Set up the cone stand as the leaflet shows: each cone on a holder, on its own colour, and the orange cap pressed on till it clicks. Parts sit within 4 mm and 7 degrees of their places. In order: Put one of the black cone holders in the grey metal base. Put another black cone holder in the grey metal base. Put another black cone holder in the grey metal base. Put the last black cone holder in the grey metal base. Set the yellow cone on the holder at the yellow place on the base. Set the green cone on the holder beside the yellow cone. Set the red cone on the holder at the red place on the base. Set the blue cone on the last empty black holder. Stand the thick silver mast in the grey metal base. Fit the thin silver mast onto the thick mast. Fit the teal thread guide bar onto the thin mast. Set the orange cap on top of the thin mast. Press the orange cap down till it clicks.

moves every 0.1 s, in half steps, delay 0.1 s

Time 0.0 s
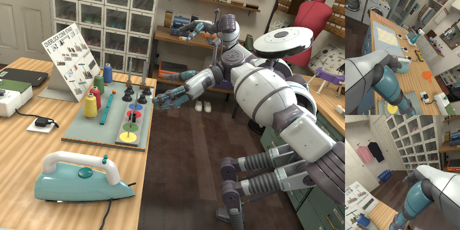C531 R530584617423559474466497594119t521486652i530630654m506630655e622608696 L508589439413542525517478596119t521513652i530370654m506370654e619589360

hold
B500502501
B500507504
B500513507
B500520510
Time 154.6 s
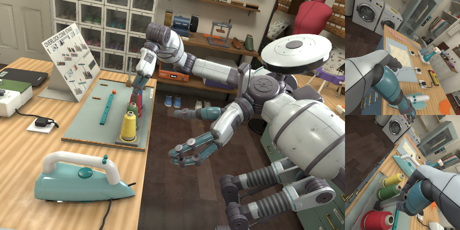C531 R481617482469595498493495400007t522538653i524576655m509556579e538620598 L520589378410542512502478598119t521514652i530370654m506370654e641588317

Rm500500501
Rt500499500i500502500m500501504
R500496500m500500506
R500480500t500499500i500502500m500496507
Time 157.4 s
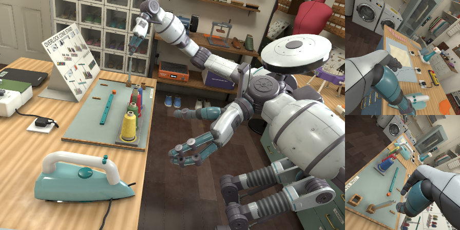C531 R463606575468595493495491401012t521535653i523581655m509554593e565618632 L520589378410542512502478598119t521514652i530370654m506370654e641589317

hold
R500502500
R500514500
R500530500
R500540500
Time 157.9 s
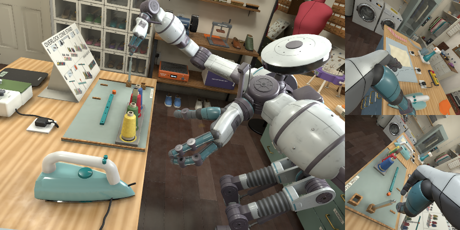C531 R463607575468595494495492400012t521535653i523581655m509554593e565619632 L520589378410542512502478598119t521514652i530370654m506370654e641589317

R500544500e517516512
R500544500
R500540500t500501500i500497500
R500534500t500504500i501494500
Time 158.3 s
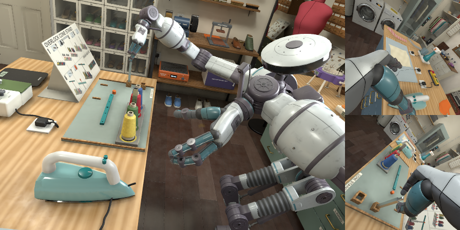C531 R463616575468595494495492400012t521535653i523581655m509554593e568622634 L520589378410542512502478598119t521514652i530370654m506370654e641588317

R500522500t500504500i501494500
Rt500504500i501494500
Rt500504500i500494500
Rt500504500i501494500
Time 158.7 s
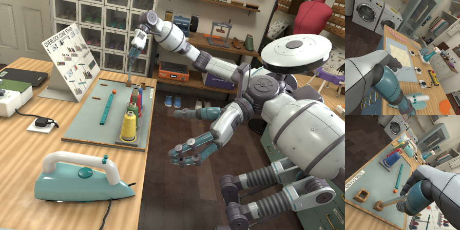C531 R463621575468595494495492400005t522539653i524575655m509554593e569625635 L520589378410542512502478598119t521514652i530370654m506370654e641588317

R500500500t500504500i501494500
Rt499500500i500497499
Rt501506498i501492497m500500499
Rt501513496i502486495m500499496
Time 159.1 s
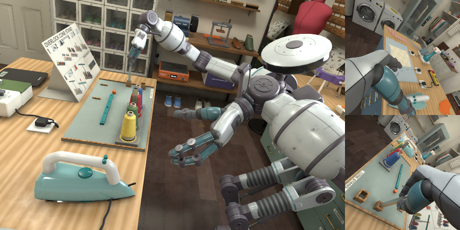C531 R463621575468595494495492400001t521541654i525570656m509554593e569625635 L520589378410542512502478598119t521514652i530370654m506370654e641588317

Rt502518494i503483493
R500496500m500500496
R500478500t502518495i503483494m500500496
R501452498m500500496
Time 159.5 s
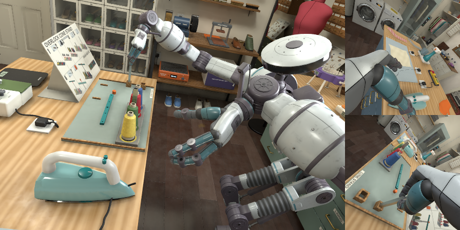C531 R463621575468595494495492400000t521542653i525569655m509553589e569625634 L520589378410542512502478598119t521514652i530370654m506370654e641588317

R504426486m500500496
R507410470e471454481
R512412444i503482493m500500496
R517424422502502501500
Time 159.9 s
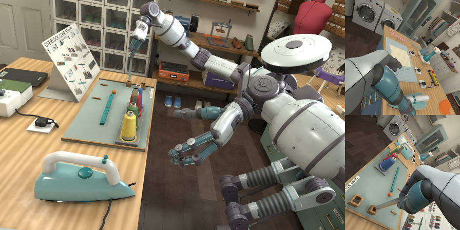C531 R464608572468595493495491401000t521543653i525569655m509554584e565619632 L520589378410542511502478598119t521514652i530370654m506370654e641588317

R518444405
R521456400t503517494m500501498
R521462398e470480469
R522462396499502502500e469476466
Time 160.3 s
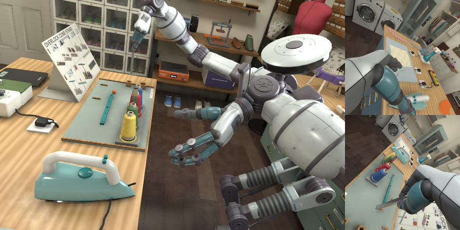C531 R468594554468595495494492400000t521543653i525569655m509554580e558613625 L520589378410542511502478598119t521514652i530370654m506370654e641588317

R522460396m500501499e465474460
R522460396500502500500e463474455
R522460396e464472453
R521460398e467470452
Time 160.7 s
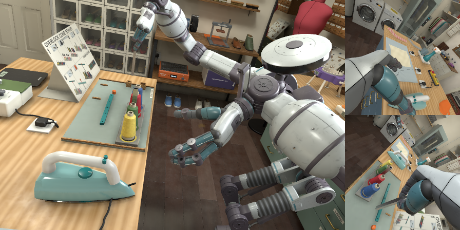C531 R472586532468595496493493401000t521543653i525569655m509555579e551607617 L520589378410542511502478598119t521514652i530370654m506370654e641588317

R521462398499500502500e465468447
R522460396499502502500e467466446
R522464396
R522460396
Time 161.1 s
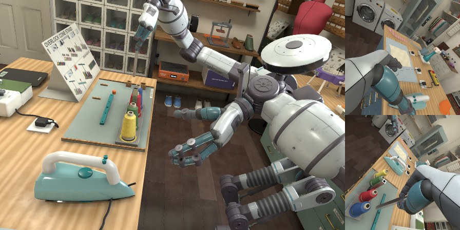C531 R476578510467594496492493401000t521543653i525569655m509555579e543600606 L520590378410543511502478598119t521514652i530370654m506370654e641588317

R521462398
R521466404500502500500t504517494
R516492426e484480458
R510522452e492504483
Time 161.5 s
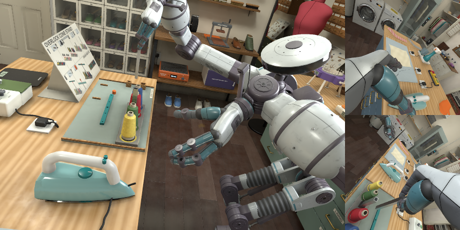C531 R480570489468595496491493401000t521543653i525569655m509555579e536592591 L520589378410542511502478598119t521514652i530370654m506370654e641588317

R504534480e497518501
R502530496
R499516502
hold
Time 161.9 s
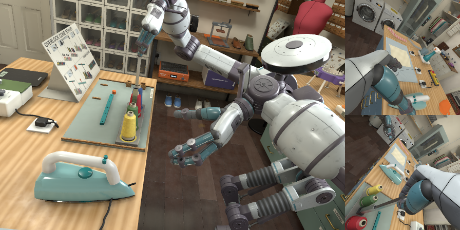C531 R482575482467594497490493401000t522543653i525569655m509555579e535594589 L520590378410542512502478598119t521514652i530370654m506370654e641589317

hold
hold
hold
R499504502497500501500
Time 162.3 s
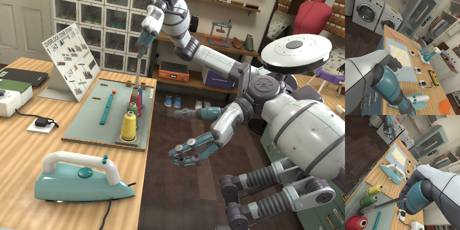C531 R482576482467594496490493401000t522543653i525569655m509555579e535595590 L520589378410542512502478598119t521514652i530370654m506370654e641588317

R499506502495498502500
R499510502493498501500
R499512502
R500512500
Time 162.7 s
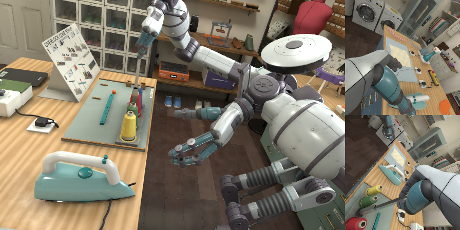C531 R482577482466594493491490401000t522543653i525569655m509555579e535597591 L520589378410542512502478598119t521514652i530370654m506370654e641589317

R500510500
R500510500
R500512500
R500512500
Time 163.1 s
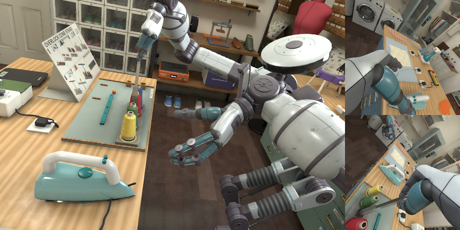C531 R482579482466594493491489401000t522543653i525569655m509555579e535599592 L520589378410542512502478598119t521514652i530370654m506370654e641589317

R500512500
R500512500
R500512500
R500510500
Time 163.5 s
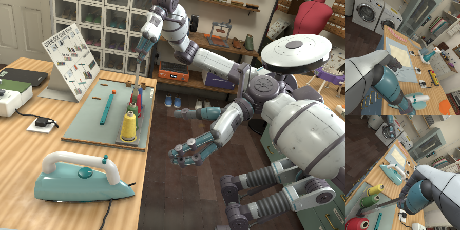C531 R482582482467594493491489401000t522543653i525569655m509555579e536601593 L520589378410542512502478598119t521514652i530370654m506370654e641589317

R500510500
R500510500t504517495i502483494
R500510500
R500506500
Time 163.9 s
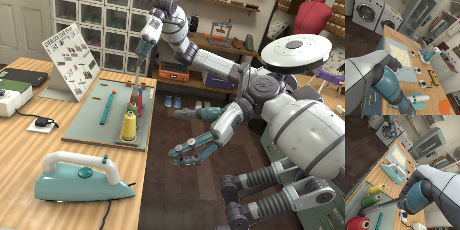C531 R482584482467594493491489401000t522543653i525569655m509555579e536602593 L520589378410542512502478598119t521514652i530370654m506370654e641589317

hold
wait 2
Rt503515496i502487496
Rt502501501i499505501m500500502
Rt501478504i498526503m500498504
